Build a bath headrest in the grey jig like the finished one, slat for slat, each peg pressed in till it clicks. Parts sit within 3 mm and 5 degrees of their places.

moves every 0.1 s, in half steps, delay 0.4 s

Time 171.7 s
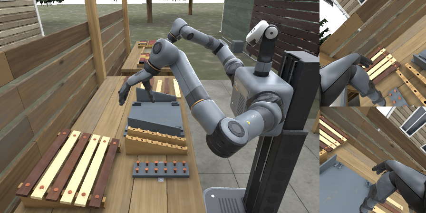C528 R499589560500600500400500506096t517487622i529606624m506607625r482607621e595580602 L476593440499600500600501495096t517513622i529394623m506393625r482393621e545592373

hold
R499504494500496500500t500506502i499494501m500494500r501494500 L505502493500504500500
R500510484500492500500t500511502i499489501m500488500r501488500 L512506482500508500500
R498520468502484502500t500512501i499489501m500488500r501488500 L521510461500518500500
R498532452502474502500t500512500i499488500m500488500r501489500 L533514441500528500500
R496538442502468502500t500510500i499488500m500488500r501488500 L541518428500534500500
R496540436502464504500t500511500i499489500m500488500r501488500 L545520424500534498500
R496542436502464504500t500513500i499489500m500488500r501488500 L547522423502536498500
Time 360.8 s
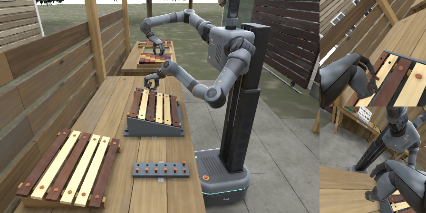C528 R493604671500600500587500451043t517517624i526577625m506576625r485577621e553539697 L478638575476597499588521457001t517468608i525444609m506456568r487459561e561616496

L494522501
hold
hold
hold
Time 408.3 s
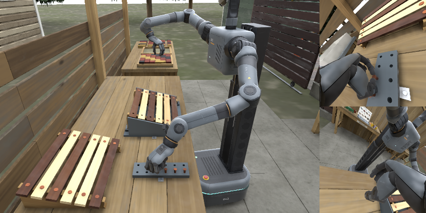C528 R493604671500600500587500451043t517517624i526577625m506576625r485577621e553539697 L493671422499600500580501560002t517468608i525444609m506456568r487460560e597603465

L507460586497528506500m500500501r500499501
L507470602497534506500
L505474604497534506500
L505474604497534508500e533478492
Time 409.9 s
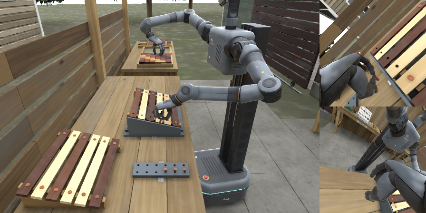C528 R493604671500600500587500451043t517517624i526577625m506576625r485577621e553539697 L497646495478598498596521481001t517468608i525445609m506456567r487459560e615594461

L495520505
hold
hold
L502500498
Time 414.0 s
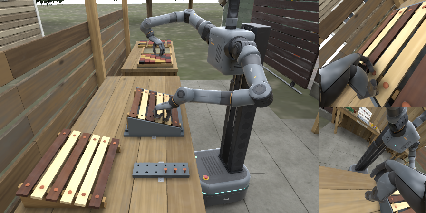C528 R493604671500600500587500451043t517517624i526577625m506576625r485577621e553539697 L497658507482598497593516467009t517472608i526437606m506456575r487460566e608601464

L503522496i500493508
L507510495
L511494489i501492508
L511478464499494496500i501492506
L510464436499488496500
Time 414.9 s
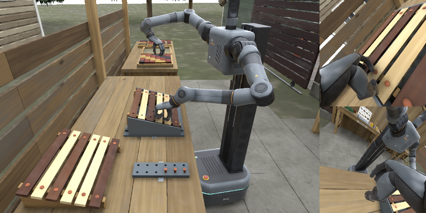C528 R493604671500600500587500451043t517517624i526577625m506576625r485577621e553539697 L498655501484599497594515470012t517472608i526430614m506456575r487460566e611594460

L504490419503468496500
L503496431503466496500
L504500439503464496500
L504500441501464496500
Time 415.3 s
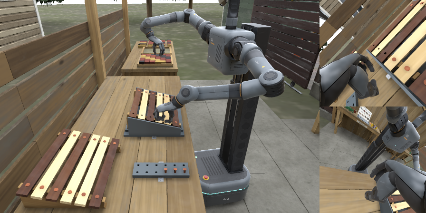C528 R493604671500600500587500451043t517517624i526577625m506576625r485577621e553539697 L500648481486599496598513486010t517472608i526435610m506456575r487460566e616583457

L504500441501464496500
L504500441503464496500
L504502439503466496500
L504504435503466496500
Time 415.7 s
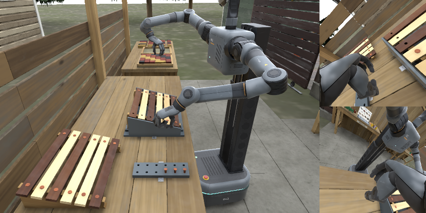C528 R493604671500600500587500451043t517517624i526577625m506576625r485577621e553539697 L501647466491600497599510512010t517472608i526435609m506456575r487460566e617584458

L504514423503466496500
L507524410503468496500
L508532406501474496500
L508540406499480496500
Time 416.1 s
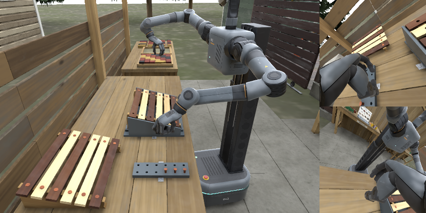C528 R493604671500600500587500451043t517517624i526577625m506576625r485577621e553539697 L502647453495600498592506538010t517472608i526435609m506456575r487460566e616586458

L505548417500484498500
L504554435500488500500
L503550463500494500500
L502540486
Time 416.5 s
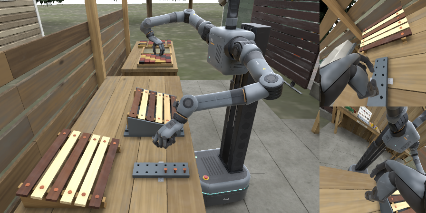C528 R493604671500600500587500451043t517517624i526577625m506576625r485577621e553539697 L503653433498600500582502558010t517472608i526435609m506456575r487460566e613591459

L500520498
hold
hold
hold
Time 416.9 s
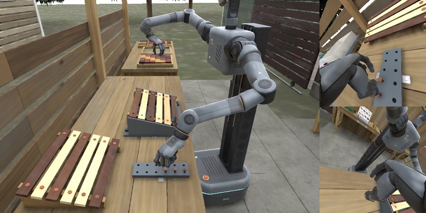C528 R493604671500600500587500451043t517517624i526577625m506576625r485577621e553539697 L504664421500600501577500564010t517472608i526435609m506456575r487460566e609596461

hold
L498512502e496502501
L497524504e490508503
L497528504
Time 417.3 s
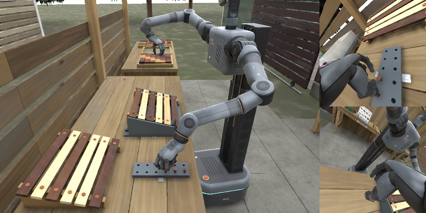C528 R493604671500600500587500451043t517517624i526577625m506576625r485577621e553539697 L504666422499600500577501563010t517472608i526435609m506456575r487460566e608597461

L498524502500498500500
L500516502
hold
L500500500
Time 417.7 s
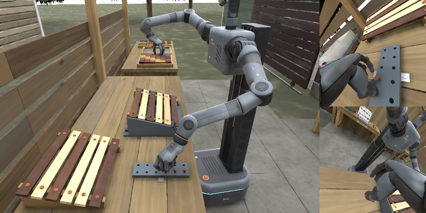C528 R493604671500600500587500451043t517517624i526577625m506576625r485577621e553539697 L504670422499600500577500563010t517472608i526435609m506456575r487460566e607598462

Li500503500
Lt500497500i499505500
Li499505500
Lt500497500i500505500
Lt500497500i499505500
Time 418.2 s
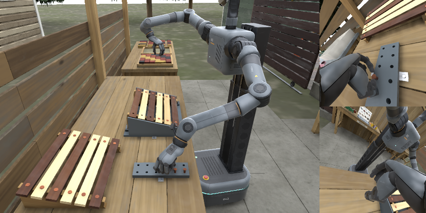C528 R493604671500600500587500451043t517517624i526577625m506576625r485577621e553539697 L504672422499600500577500564010t517472608i526436609m506456575r487460566e607600463

Li500505500
Lt500501499i500501499
Lt501499498i500502498
Lt501497498i500503498m500500497r500500498
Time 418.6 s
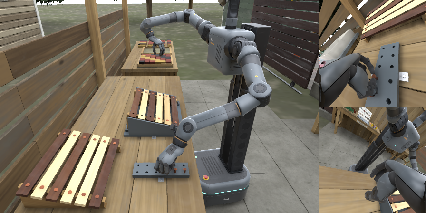C528 R493604671500600500587500451043t517517624i526577625m506576625r485577621e553539697 L503672422499600500577500564003t517469608i525442609m506456575r487460566e607600463

Lt501496499i500504499r500500497
Lt500496499i499505498m500500497
Lt501495498m500500497r500500497
Lt501493497i500506497m500500497r500500497
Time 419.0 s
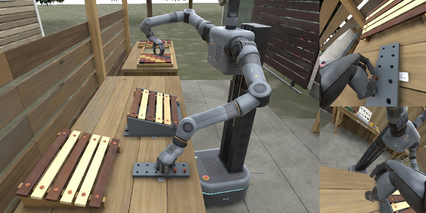C528 R493604671500600500587500451043t517517624i526577625m506576625r485577621e553539697 L503672422499600500577500564002t518469607i525444608m506456574r487460566e607600463

L500498500m500500497r500500497
L500482502
L499466508498504500500t501495498i500504498m500500497r500499498
L494454533498514502500
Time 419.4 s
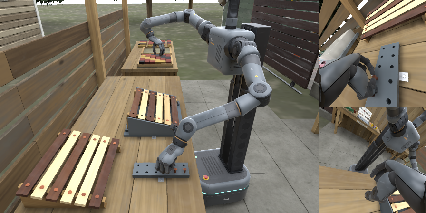C528 R493604671500600500587500451043t517517624i526577625m506576625r485577621e553539697 L503672422499600500577500564002t517469608i525445609m506456569r487460562e607600463

L488452564499522504500
L483456587497530506500
L481466599495534507500m500500501r500499501
L479470604497536506500
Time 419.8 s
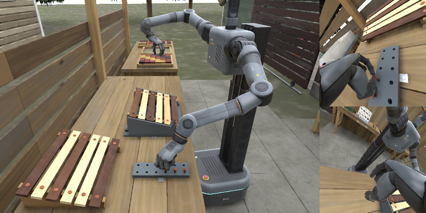C528 R493604671500600500587500451043t517517624i526577625m506576625r485577621e553539697 L503666426499600499580502560002t517469608i525445609m506456567r487459559e609596461

L477470606497538508500e507486495
L477470606497538508500e501486494
L479470606497536506500e498492496
L479468604497536508500e490494497
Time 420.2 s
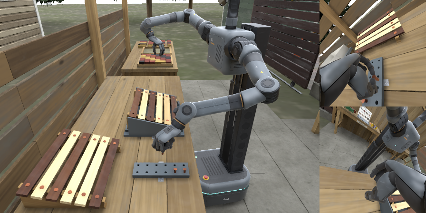C528 R493604671500600500587500451043t517517624i526577625m506576625r485577621e553539697 L499657446493600497592507539002t517469608i525445609m506456567r487458560e613593460

L479468604497538508500
L479470606497538506500
L479470604497536506500
L479470604497536508500
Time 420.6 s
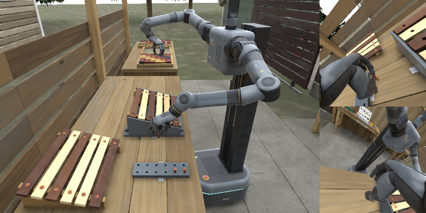C528 R493604671500600500587500451043t517517624i526577625m506576625r485577621e553539697 L494650469486599496598514512002t517469608i525445609m506456567r487458560e612591460

L479472602497536508500
L481482589497532506500
L483494571499526506500
L485512542501516504500
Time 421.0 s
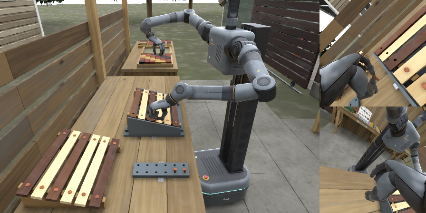C528 R493604671500600500587500451043t517517624i526577625m506576625r485577621e553539697 L489644492480598497597520484002t517469608i525445609m506456567r487458560e607592459

L488526518
L495522505
L498508500500500500500
hold
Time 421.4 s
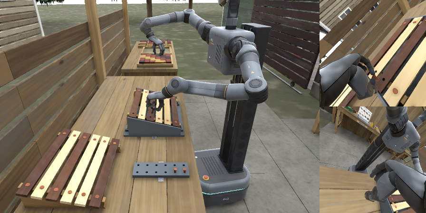C528 R493604671500600500587500451043t517517624i526577625m506576625r485577621e553539697 L485642508475597500591523465002t517469608i525445609m506456567r487458560e600595461

hold
hold
L502508500
L502518502502500500500
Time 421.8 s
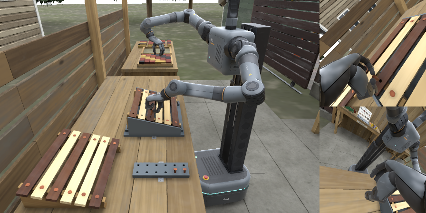C528 R493604671500600500587500451043t517517624i526577625m506576625r485577621e553539697 L484645509476597500591523465002t517469608i525445609m506456567r487458560e599597462

L496520501
L492516499
L492516499
L494518499498500500500
L496520499
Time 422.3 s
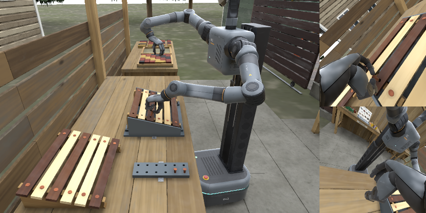C528 R493604671500600500587500451043t517517624i526577625m506576625r485577621e553539697 L484648509476597501591523465002t517469608i525445609m506456567r487458560e599599463

L496524499
L494530499
L492530499
hold
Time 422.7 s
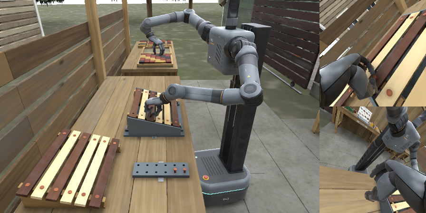C528 R493604671500600500587500451043t517517624i526577625m506576625r485577621e553539697 L483651508475597500591523465002t516469607i525445609m506456567r487458560e598601464

L498524496
hold
L500514498
Lt501497500i500503499
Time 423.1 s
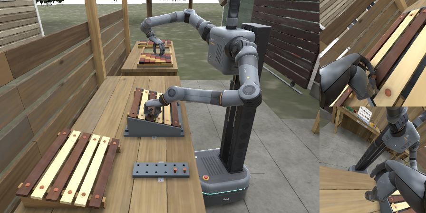C528 R494604671500600500587500451043t517517624i526577625m506576625r485577621e553539697 L482654509475597500591524465002t516469606i525445608m506456567r487458560e597603465

L502506498t500499500i500501500
L502500498t500501500i500499500
L502500498t500502500i500499500
Lt500503500i500498500
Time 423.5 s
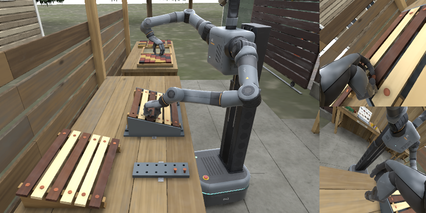C528 R493604671500600500587500451043t517517624i526577625m506576625r485577621e553539697 L482655509475597500591523465002t516469606i525445608m506456567r487458560e597603465

Lt500503500i500497500
L502498498t500504500i500493500m500500501r500500501
L506490497t501502501i501493501m500500504r500501503
L510484497t501500501m500500506r500501504
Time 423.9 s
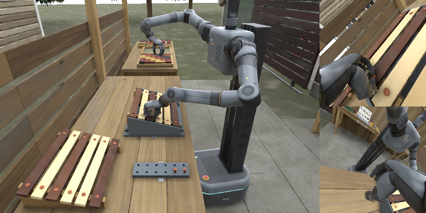C528 R493604671500600500587500451043t517517624i526577625m506576625r485577621e553539697 L482655509476597500591523465003t516470606i525444608m506456567r487458560e597603465

L515490492497500490500m500500505r500501504
L519500488494498485500m500500504r500501503
L511504493494498489500
L502506498r500500501
